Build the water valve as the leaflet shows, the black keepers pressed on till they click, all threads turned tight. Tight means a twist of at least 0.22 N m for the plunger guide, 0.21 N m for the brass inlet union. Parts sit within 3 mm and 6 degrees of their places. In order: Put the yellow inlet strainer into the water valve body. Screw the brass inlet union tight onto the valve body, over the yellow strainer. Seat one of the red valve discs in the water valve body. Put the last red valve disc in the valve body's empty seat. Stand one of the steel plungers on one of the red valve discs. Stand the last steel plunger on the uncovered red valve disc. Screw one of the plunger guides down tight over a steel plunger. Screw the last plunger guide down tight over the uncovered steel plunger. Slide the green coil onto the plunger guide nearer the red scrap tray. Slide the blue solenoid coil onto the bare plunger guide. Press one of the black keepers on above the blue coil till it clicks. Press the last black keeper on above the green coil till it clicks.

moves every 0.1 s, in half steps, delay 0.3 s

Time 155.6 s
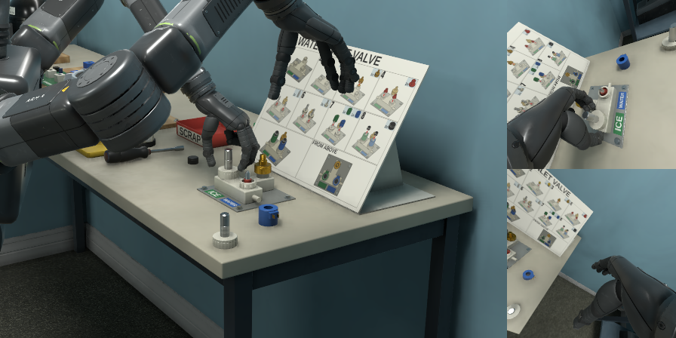C518 R523565567500600500585500552096t515488623i521606624m504606625r487607622l472604602e462554498 L490621647499600500402499522048t515485624i524422625m506422625r490460566l479461560e427534710

L498498496502388500500
L500506500502388500500e556498407
L500512502500392500500
L498516502500422500500
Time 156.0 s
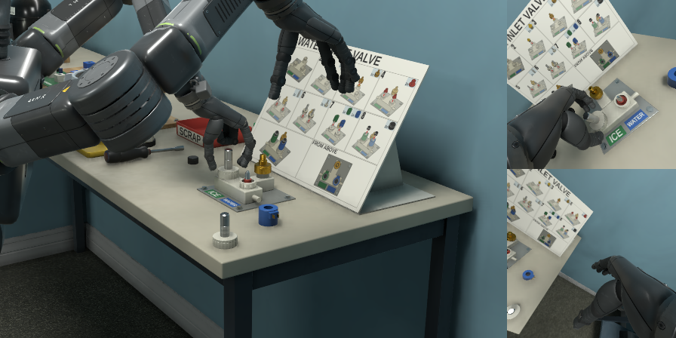C518 R523565567500600500585500552096t515488623i521606624m504606625r487607622l472604602e462554498 L491620647500600500414500448048t515485624i524422625m506422625r490460566l479461560e440535698

L498516502500458500500e526526479
L498510504500484500500
hold
hold
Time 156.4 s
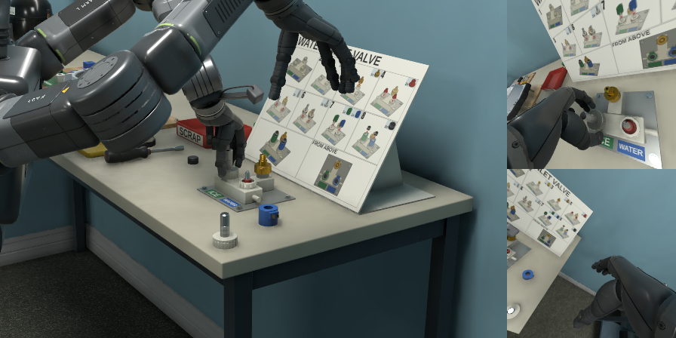C518 R523565566500600500585500552096t515488623i521606624m504606625r487607622l472604602e462554498 L491623646500600500470500405048t515485624i524422625m506422625r490460566l479461560e449537682

hold
L498498500
hold
Lt500495500i500505500m501505500
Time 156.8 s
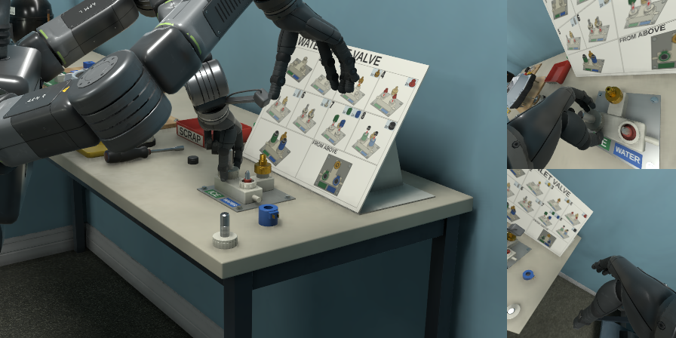C518 R523565567500600500585500552096t515488623i521606624m504606625r487607622l472604602e462554498 L491624647500600500477500403048t515485624i524422625m506422625r490460566l479461560e451539682

L498498502500502500500
L498498502500506500500t500495500
L498498502500508500500t500496500i500504500m500505500
L496498502500510500500t500496500i500504500m500505500
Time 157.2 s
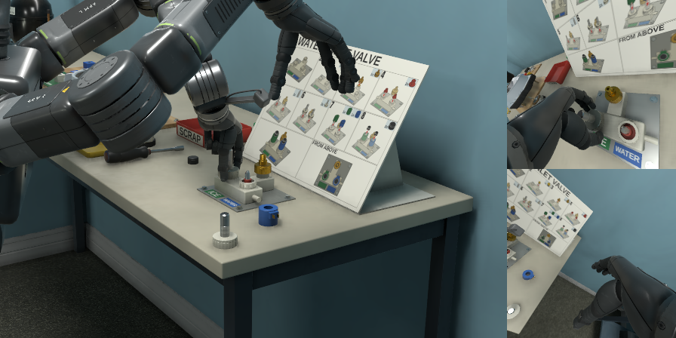C518 R523565566500600500585500552096t515488623i521606624m504606625r487607622l472604602e462554498 L491624646500600500477500403044t515483624i524424625m506424625r490460566l479461560e451539682

L496498500500514500500t500501500m500502500
L498498500500524500500t500496499i500501500m500502499
L498498500500538500500t500484496i499507498m499507497r500500498l500499498
L496498500498560500500t501472492i499512497m499513495r500500497l501500497
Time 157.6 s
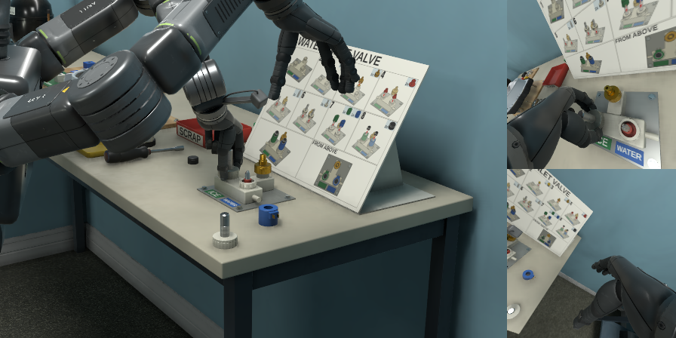C518 R523565566500600500585500552096t515488623i521606624m504606625r487607622l472604602e462554498 L491624647500600500470500405036t516480625i524428625m507428626r490460566l479461560e451539683

L496498500498586500500t502469490i498515496m499515495e463492561
L496498502498604500500i498515496m500515495r500500497l501500497
L494498502500610500500i498516496r500500497e444512593
L494498502500610500500l500500497e442540603
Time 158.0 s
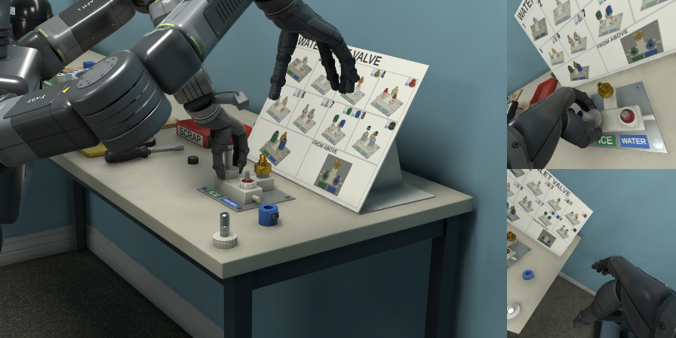C518 R523565566500600500585500552096t515488623i521606624m504606625r487607622l472604602e462554498 L491624646500600500446500416034t516477624i524429625m506429625r490460564l479461558e448539688

L496498502498608500500m500516495r500500497l500500498
L496498502498602500500e442560591
L496498502498592500500t501472491r500499497l500499498
L498498502498580500500
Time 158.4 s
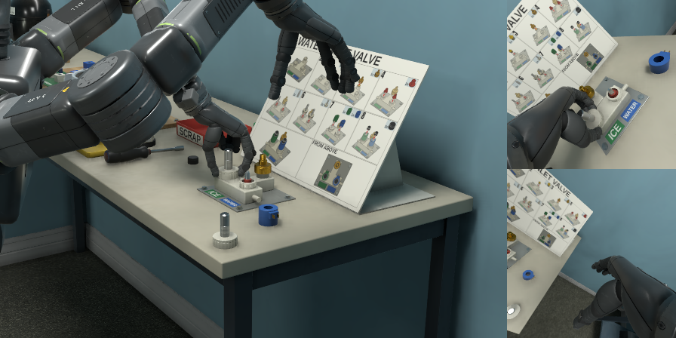C518 R523565567500600500585500552096t515488623i521606624m504606625r487607622l472604602e462554498 L491624647499600501401499488033t516476624i524428625m506428625r490460561l479461555e437541706

L498498502498572500500
L498498502500566500500r500499498l500499499e492536520
L500498502500566500500e503566524
L500498504498568502500e510582520
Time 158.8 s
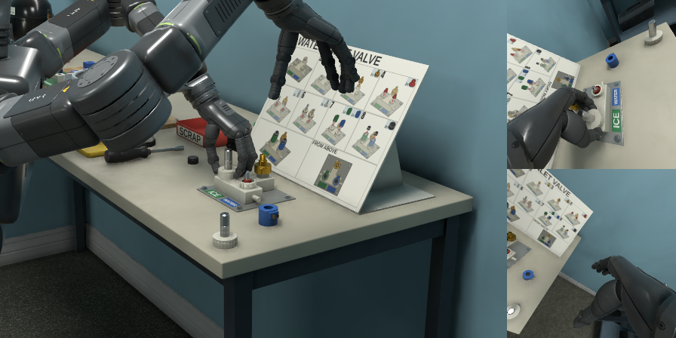C518 R523565567500600500585500552096t515488623i521606624m504606625r487607622l472604602e462554498 L491624647500600500413500550033t515476624i524429625m506428625r490459558l479460552e428551720

L498498504498576502500r499499499l500499499e520578508
L498498504500586500500
L500498504500596500500
L500498504500604500500
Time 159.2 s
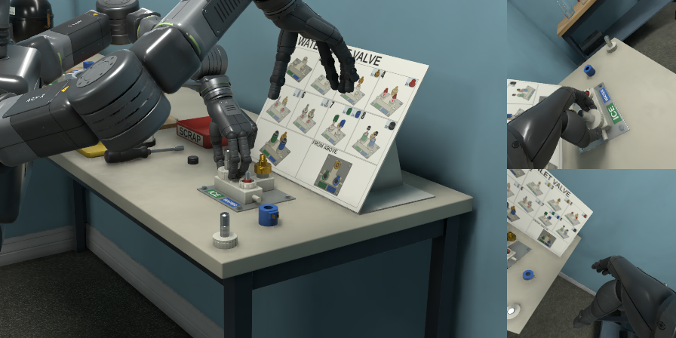C518 R523565567500600500585500552096t515488623i521606624m504606625r487607622l472604602e461554498 L491624647500600500448500585033t515476624i524429625m506428625r490459556l478459552e427562725

L500498502500610502500
L500498502500614502500e578514428
L500498500500600500500
L498498500502578500500
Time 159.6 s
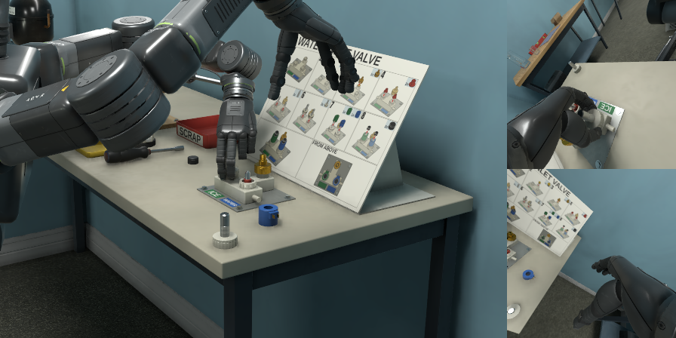C518 R523565566500600500585500552096t515488623i521606624m504606625r487607622l472604602e461554498 L491624647500600500505500600033t515476624i524429625m506428625r490458556l478458551e436573720

L498498500502556500500e535492453
L498498500502542500500
L496498502502534500500
L496498502502528500500e517496476
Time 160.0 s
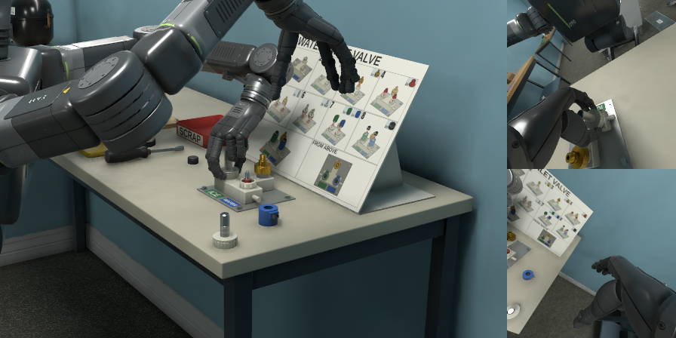C518 R523565567500600500585500552096t515488623i521606624m504606625r487607622l472604602e462554498 L491624647500600499572501569033t517477624i524429625m506429625r490458556l478458551e449576708

L498498502502526500500t496471491m500514495r500499500
L498498504502526500500
L498498504500526500500
L498498502500524500500t494471490
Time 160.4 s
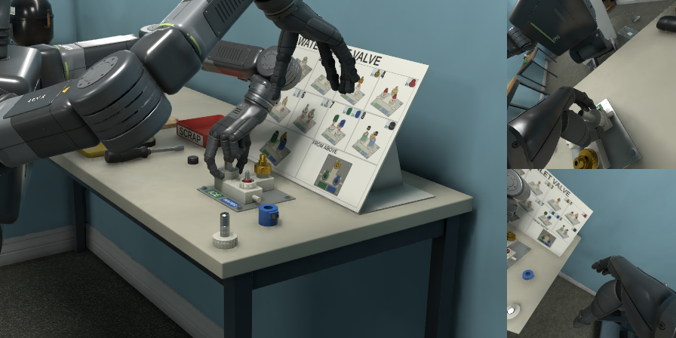C518 R523565566500600500585500552096t515488623i521606624m504606625r487607622l472604602e462554498 L491624646500600500586500551033t520477624i523428625m506430625r490458556l478458551e453574702

L498498502500526500500
L498498502500526500500e512496480
L498498500500524500500
L498498500500524500500e508488482
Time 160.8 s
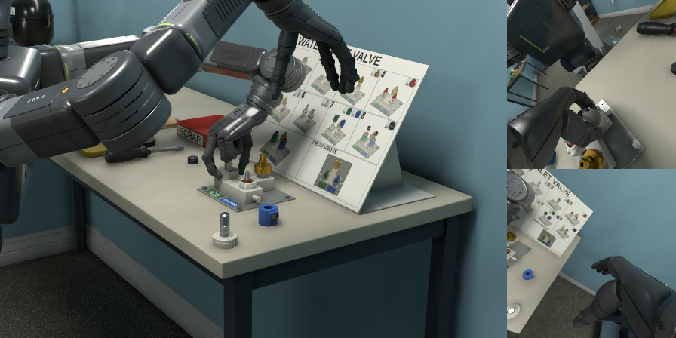C518 R523565566500600500585500552096t515488623i521606624m504606625r487607622l472604602e462554498 L491624647500600500594500535033t514477624i524429625m506429625r490457556l478458551e456574698

L498498500500526500500e508478480
L498498500500526500500e508472478
L498498502500526500500e506474480
L498498502500526498500
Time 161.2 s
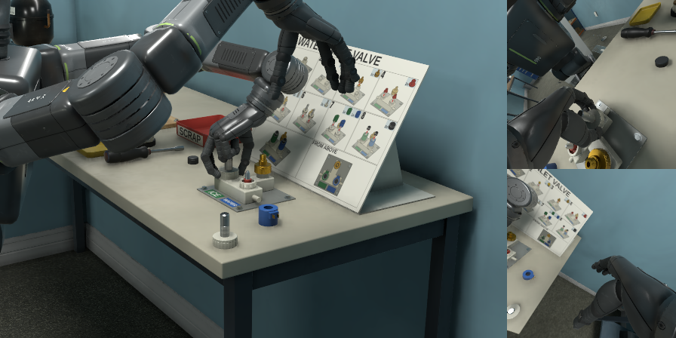C518 R523565566500600500585500552096t515488623i521606624m504606625r487607622l472604602e462554498 L491624647499600500598501518033t517477624i523429625m506429625r490457556l478458551e457573695

L498498504502526498500t494471490
L498498504500526500500e504486484
L498498504500526500500e504474480
L498498506500526500500
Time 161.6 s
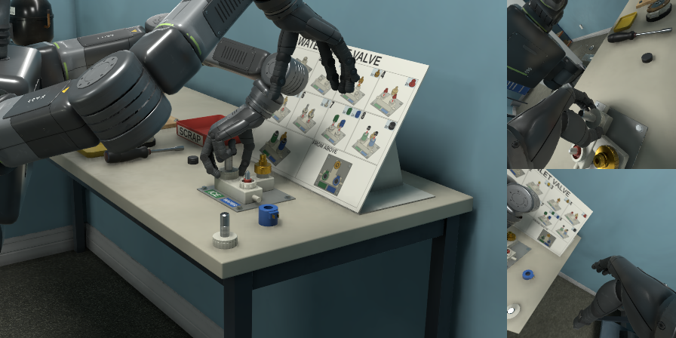C518 R523565566500600500585500552096t515488623i521606624m504606625r487607622l472604602e462554498 L491624646500600500600500503032t518477624i523428625m505430625r490457556l478458551e458568691

L498498506502520500500t492472490
hold
hold
Lt495480494i500512497m501509497
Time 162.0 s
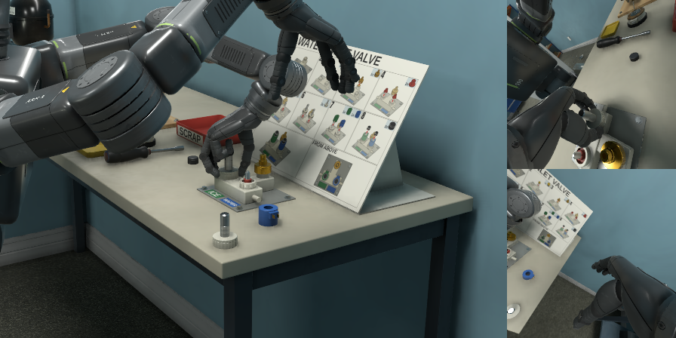C518 R523565566500600500585500552096t515488623i521606624m504606625r487607622l472604602e462554498 L491624646500600500599500486032t519477624i523428625m505431625r490457556l478458551e459565688

Lt497494499i500504499m501503499
Lt500501500i500499500m500499500
Lt499501500i500499500
L498498506t499502500i500498500m500498500
Lt499502500i500497500m500498500
Lt498507500i500494500m501493500r500501502l500501501
